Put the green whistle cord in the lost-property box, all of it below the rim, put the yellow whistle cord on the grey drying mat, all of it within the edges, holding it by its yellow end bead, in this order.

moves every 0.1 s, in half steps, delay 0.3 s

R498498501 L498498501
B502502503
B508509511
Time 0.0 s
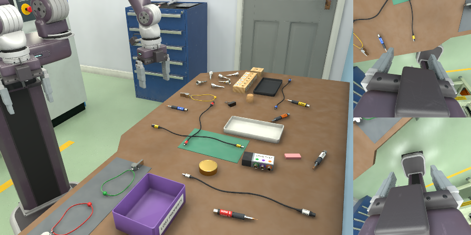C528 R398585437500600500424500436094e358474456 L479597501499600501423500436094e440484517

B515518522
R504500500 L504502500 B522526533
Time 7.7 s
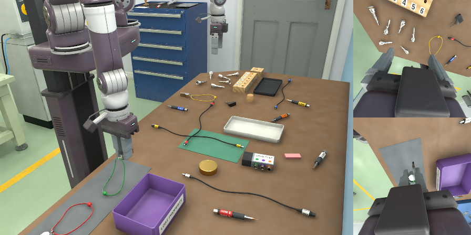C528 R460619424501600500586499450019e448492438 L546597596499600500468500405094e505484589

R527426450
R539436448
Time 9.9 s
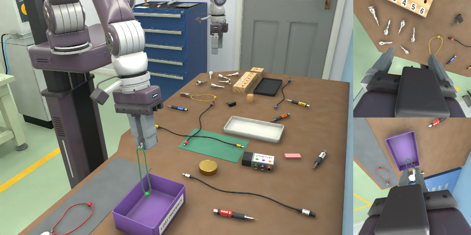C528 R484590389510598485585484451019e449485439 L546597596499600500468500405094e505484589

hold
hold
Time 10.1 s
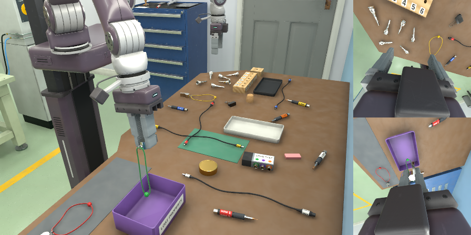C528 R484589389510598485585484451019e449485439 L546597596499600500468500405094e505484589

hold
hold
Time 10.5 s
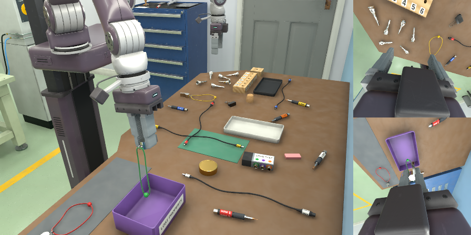C528 R484589389510598485585484451019e449485439 L546597596499600500468500405094e505484589

R499520506504500502500
R503544510508500505500
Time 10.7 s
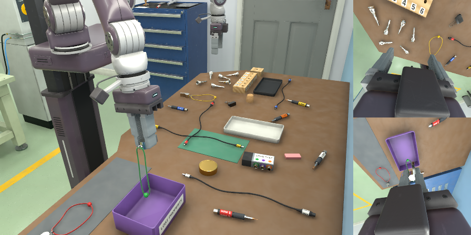C528 R484589389510598485585484451019e449485439 L546597596499600500468500405094e505484589

R507564513508500505500
R507574515510498505500
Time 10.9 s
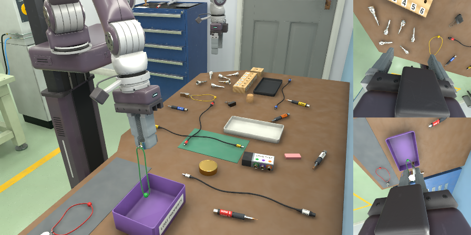C528 R484589389510598485585484451019e449485439 L546597596499600500468500405094e505484589

R506578517509498507500
R506578519509500507500
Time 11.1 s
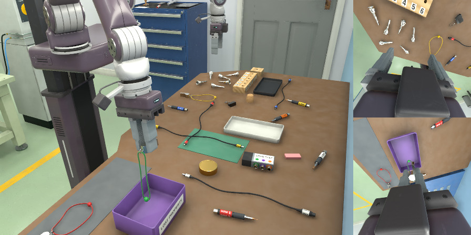C528 R484596391507599489586488450019e452492437 L546597596499600500468500405094e505484589

R506578517510500505500
R505578515510500505500
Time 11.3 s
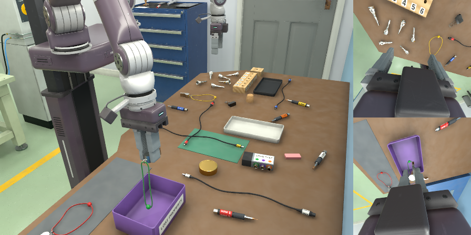C528 R485605392505600493586492450019e455498434 L546597595499600500468500405094e505484589

R503572512
R501566506502500500500
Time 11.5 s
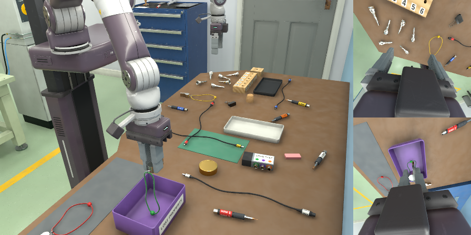C528 R486613394502600497587497450019e457506432 L546597595499600500468500405094e505484589

R500562502
R498560502
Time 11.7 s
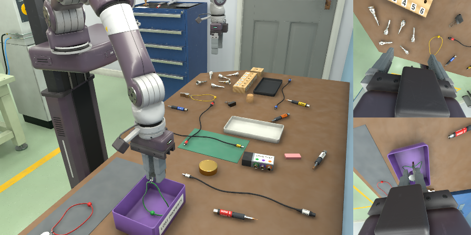C528 R487622395500600500587500450019e459513431 L546597596499600500468500405094e505484589

R498552502
R500542500
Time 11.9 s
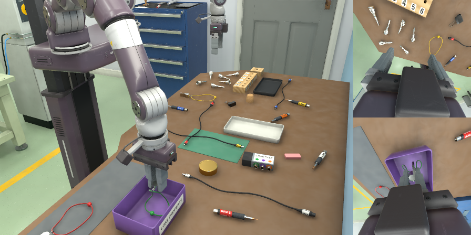C528 R487627396500600501587501450019e460516430 L546597595499600500468500405094e505484589

R500526500
R498510502
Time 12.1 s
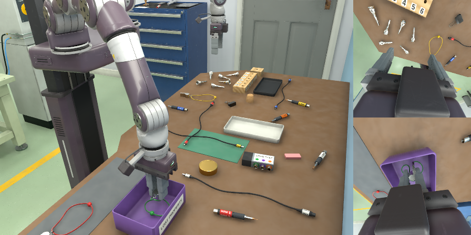C528 R487634396500600501587501450019e460522429 L546597596499600500468500405094e505484589

R498502502
hold
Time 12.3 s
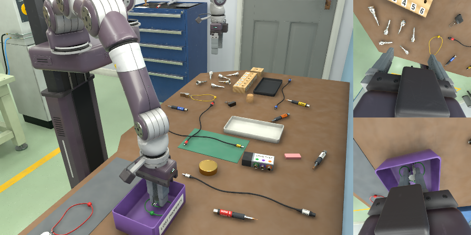C528 R487640396500600501587501450019e461528429 L546597595499600500468500405094e505484589

hold
hold
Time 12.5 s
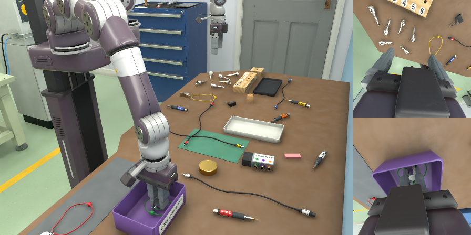C528 R487641396500600501587500450019e461528429 L546597595499600500468500405094e505484589

hold
hold
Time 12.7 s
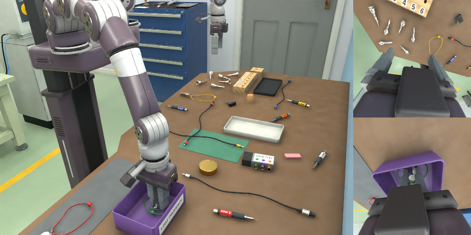C528 R487641396500600501587500450019e461528429 L546597596499600500468500405094e505484589

hold
hold
